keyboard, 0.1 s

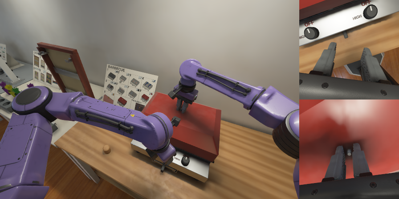R 156 437 434, 0 100 0, -76 0 65, 18. L 54 468 220, 20 97 15, 58 0 -81, 48. Base. Camera 1443, 0 65 76, 100 0 0

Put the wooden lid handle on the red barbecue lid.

R> d2 r19 s1 L> a8 f2 w4 q6
